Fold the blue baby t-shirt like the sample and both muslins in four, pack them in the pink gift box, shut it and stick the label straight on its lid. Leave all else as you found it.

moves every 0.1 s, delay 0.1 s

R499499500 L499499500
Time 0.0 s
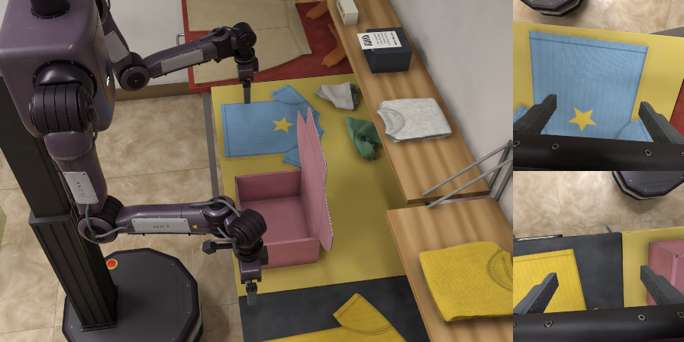C549 R494805424500600500485500599110e409765441 L487815612500600500485500599110e405763572

hold
L499499499 B500501500
L499500498 B500502500
L499500497 B500503500
L500499496 B500503500
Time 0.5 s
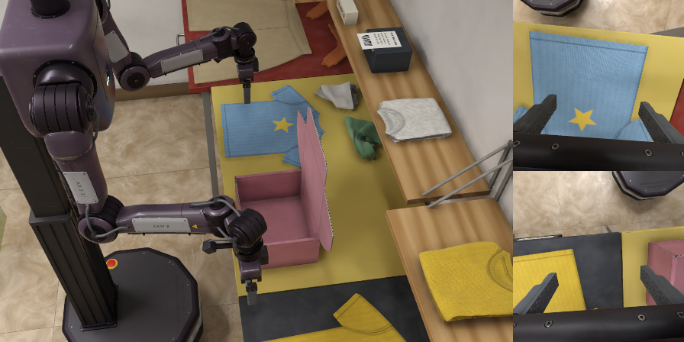C549 R494805424500600500485500599110e409765441 L487815612500600500485500599110e405763573

L500499495 B500504500
L500499495 B500505500
L500500494 B500507500
L500500494 B500507500
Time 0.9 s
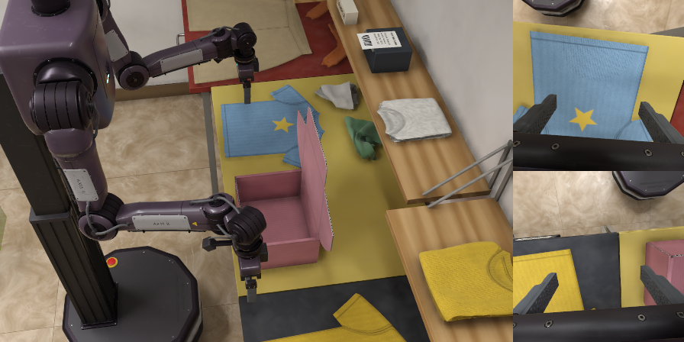C549 R494805426500600500485500599110e409765443 L487815611500600500485500599110e404763574

L499500493 B500508500
L499499492 B500508500
L500499491 B500509500
L501499490 B500510500
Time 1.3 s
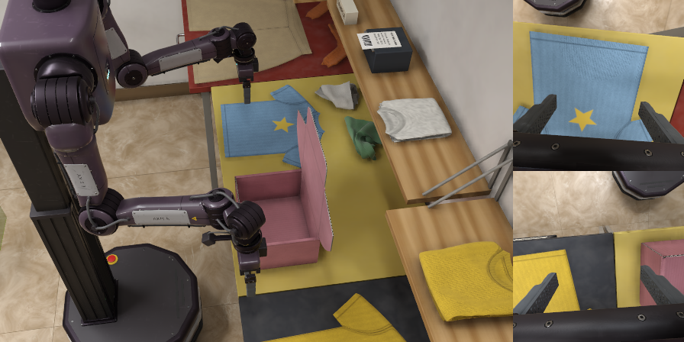C549 R493805430500600500485500599110e408765446 L487815612500600500485500599110e403763576

L501500489 B500511500
L501500489 B500511500
L500499488 B500512500
L501499487 B500513500
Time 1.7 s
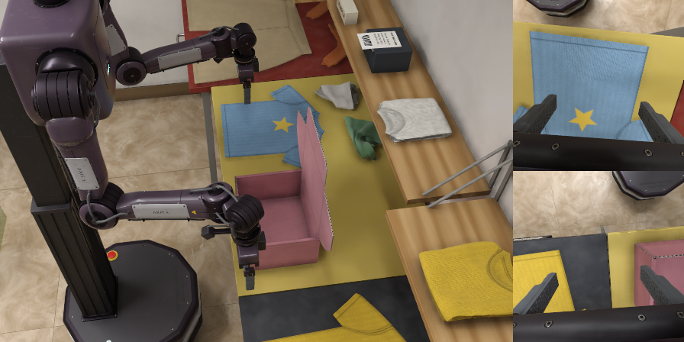C549 R493805434500600500485500599110e407765451 L487815611500600500485500599110e402764580

L501500487 B500513500
L501500487 B500514500
L501499486 B500514500
L501499486 B500515500
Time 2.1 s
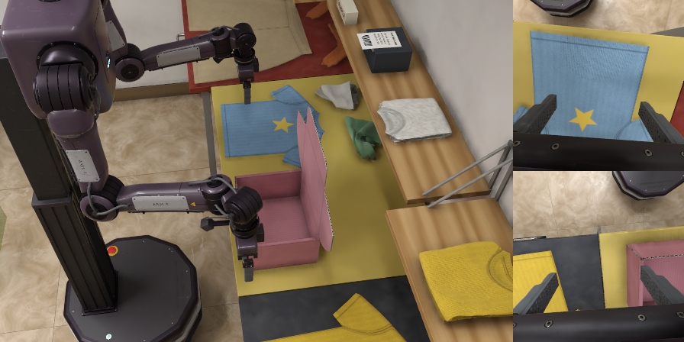C549 R492805440500600500485500599110e406765456 L487815611500600500485500599110e400764584

L501500485 B500515500
L501500485 B500516500
L501499485 B500516501
L501499484 B500516501
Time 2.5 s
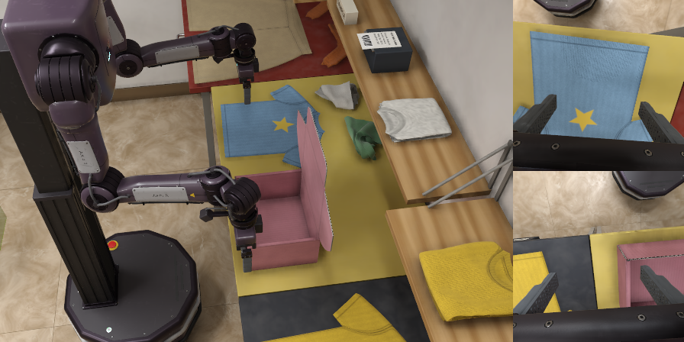C549 R491805447500600500485500599110e405765463 L487815611500600500485500599110e399764590

L501499483 B500516500
L501499483 B500517500
L502499483 B500517500
L502500484 B500517500
